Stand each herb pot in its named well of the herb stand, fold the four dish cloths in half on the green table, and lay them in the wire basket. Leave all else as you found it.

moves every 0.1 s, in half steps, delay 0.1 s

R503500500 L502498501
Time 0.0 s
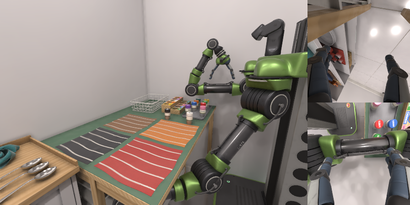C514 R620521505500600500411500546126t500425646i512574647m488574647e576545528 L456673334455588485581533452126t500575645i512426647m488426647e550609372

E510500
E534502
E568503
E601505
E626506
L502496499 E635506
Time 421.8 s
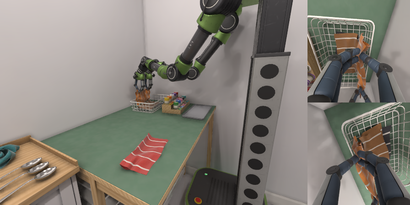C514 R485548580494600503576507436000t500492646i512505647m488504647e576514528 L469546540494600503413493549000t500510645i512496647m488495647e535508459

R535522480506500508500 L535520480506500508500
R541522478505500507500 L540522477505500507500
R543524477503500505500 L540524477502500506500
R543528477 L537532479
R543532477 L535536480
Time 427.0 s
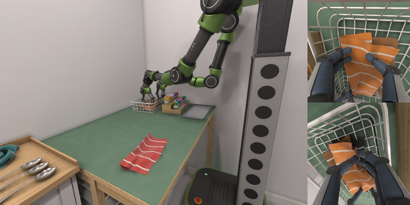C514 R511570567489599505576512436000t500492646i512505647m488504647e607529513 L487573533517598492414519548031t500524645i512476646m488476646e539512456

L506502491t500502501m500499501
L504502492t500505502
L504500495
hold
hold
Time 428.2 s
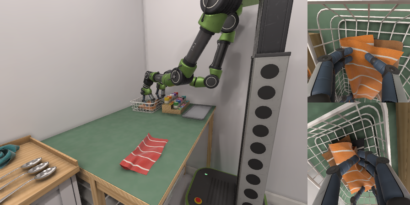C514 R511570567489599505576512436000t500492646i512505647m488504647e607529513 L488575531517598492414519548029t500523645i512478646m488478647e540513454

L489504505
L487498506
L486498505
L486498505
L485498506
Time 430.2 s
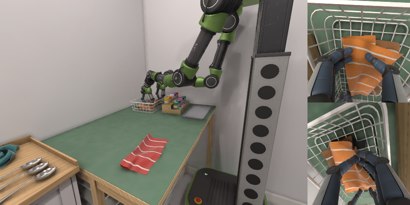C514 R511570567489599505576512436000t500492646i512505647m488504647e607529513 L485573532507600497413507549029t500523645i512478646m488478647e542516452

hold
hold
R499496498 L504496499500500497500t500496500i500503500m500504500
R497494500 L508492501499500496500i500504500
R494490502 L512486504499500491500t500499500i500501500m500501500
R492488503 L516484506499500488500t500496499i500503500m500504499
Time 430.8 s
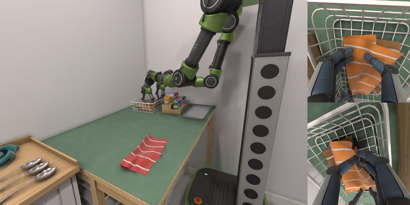C514 R511570567489599505576512436000t500492646i512505647m488504647e607529513 L486573533508600497413508549023t500520645i512480646m488481647e543516452

R492486503 L519482506501500484500t500499500m500501500
R492484503 L520484508500500483500t500496499m500503499
R492484503 L522486507502500482500t500493498i500505499m500506499
R491484504 L522490507499502481500t500501500i500500501m500499500
R492486503 L519492506500502486500t500503501m500498501
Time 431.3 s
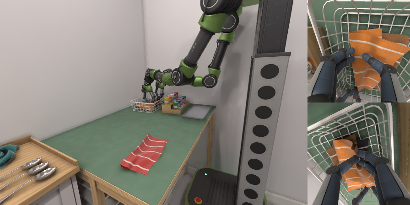C514 R509567568489599505576512436000t500492646i512505647m488504647e605528514 L490570535519598497415518549014t500515644i512484646m488485646e541514454

R494490502 L513494505499500488500i500498501m500497501
Li500499500
hold
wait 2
L504502499
L508508501501500502500
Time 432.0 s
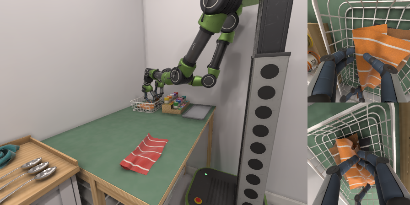C514 R508566568489599505576512436000t500492646i512505647m488504647e603528515 L493569536525597496416524549020t500519645i512482647m488482647e539513455

L513514505
L516516506502500503500
L515516504
L511516502
L506514501
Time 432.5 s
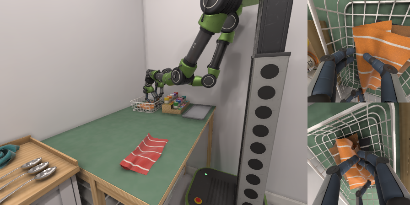C514 R508566568489599505576512436000t500492646i512505647m488504647e603528515 L495572537524597497416522549020t500519645i512482647m488482647e541513455

L501514502
L500512500
L497512500
L497510500
L497510500
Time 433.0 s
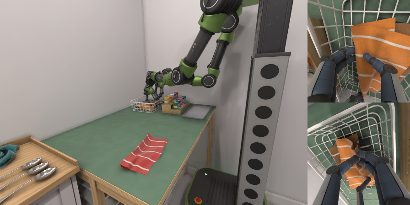C514 R508566568489599505576512436000t500492646i512505647m488504647e603528515 L495575537524597497416522549020t500519645i512482647m488482647e541513456

hold
hold
hold
hold
Lt500495500i500505500m500505500
L500498497501500502500
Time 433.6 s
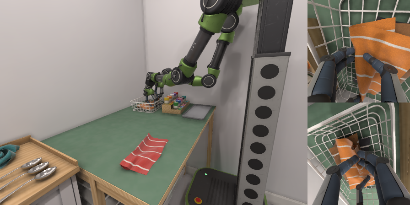C514 R508566568489599505576512436000t500492646i512505647m488504647e603528515 L495577538524597497416522549020t500519645i512482647m488482647e541513456

Lt500495500i500505500m500505500
L499500498502500503500t500495500i500506500m500505500
Lt500495500i500506500m500505500
Lt500495500i500506500m500506500
L502498499501500502500t500495500i500506500m500506500
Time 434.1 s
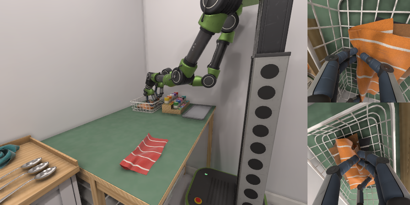C514 R508566568489599505576512436000t500492646i512505647m488504647e603528515 L495577538522597498415520549005t500511646i512490647m488489647e541513455

Lt500495500i500506500m500506500
L502500499502500503500t500495500i500506500m500506500
Lt500495500i500506499m500506499
Lt500494499m500506499
L499498498t500491496i500507497m500508496
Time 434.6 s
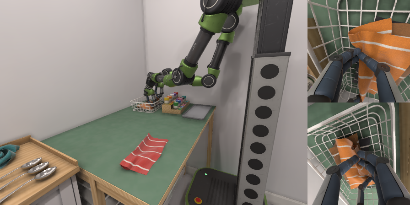C514 R508566568489599505576512436000t500492646i512505647m488504647e603528515 L495577538521598499415519549000t500507647i512497647m488494648e542514455

Lt500485492i500512494m500514493
Lt500480489i500516492m500518491
hold
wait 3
L500494497
L499490498
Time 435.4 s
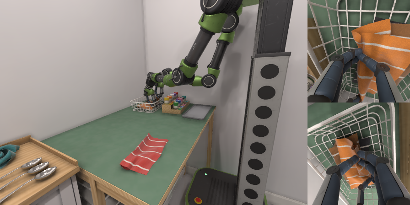C514 R508566568489599505576512436000t500492646i512505647m488504647e603528515 L494577538521598499415519549000t500505646i512500646m488495648e542514455

L499486498
L497484500i500512494
L496480498501500502500
L496480498502500506500
L495478496503500508500
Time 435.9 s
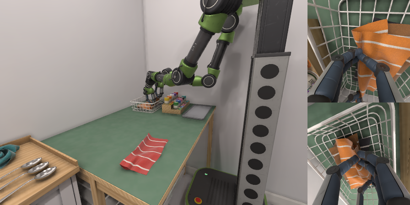C514 R508566568489599505576512436000t500492646i512505647m488504647e603528515 L494574538521598499415518549000t500505646i512500646m488495648e541514455

L495478496505498511500
L493478497505498511500
L493478497505498511500
L493480497505500511500
L493484497506500508500
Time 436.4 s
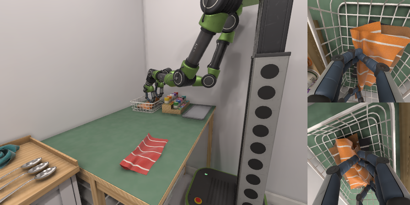C514 R508566568489599505576512436000t500492646i512505647m488504647e603528515 L492570538513599503413510549000t500505646i512500646m488495648e543516453

hold
L499494498
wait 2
R497492500 L498492501501500502500
R494486502 L494484502501500504500
R489480505 L491476504503500508500
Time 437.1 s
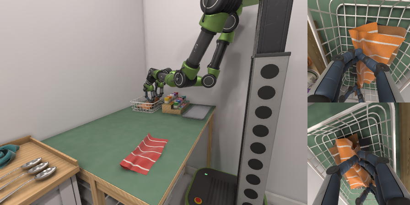C514 R508566568489599505576512436000t500492646i512505647m488504647e603528515 L491568538510599505413507549000t500505646i512500646m488495648e544517451

R485476506 L488470504503500508500
R483474507 L489468505506498508500
R483472507 L486468505506498508500
R483472507 L485468506
R480470509 L481466508503500508500
